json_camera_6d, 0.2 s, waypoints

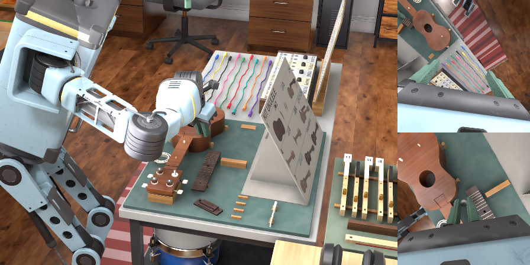R 13 -4 1968, 21 65 73, 83 29 -49, 15. L -59 -442 2127, -1 87 49, -39 -46 80, 110. Base. Camera 1878, 1 -87 -49
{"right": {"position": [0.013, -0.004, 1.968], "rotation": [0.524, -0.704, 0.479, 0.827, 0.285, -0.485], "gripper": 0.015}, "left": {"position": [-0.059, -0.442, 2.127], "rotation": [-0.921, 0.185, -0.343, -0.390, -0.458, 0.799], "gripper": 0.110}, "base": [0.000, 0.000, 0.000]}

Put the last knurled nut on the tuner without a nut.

{"right": {"position": [-0.011, 0.022, 1.922], "rotation": [0.527, -0.699, 0.484, 0.827, 0.291, -0.481], "gripper": 0.000}, "left": {"position": [-0.058, -0.443, 2.127], "rotation": [-0.921, 0.186, -0.343, -0.390, -0.458, 0.799], "gripper": 0.110}, "base": [0.000, 0.000, 0.000]}
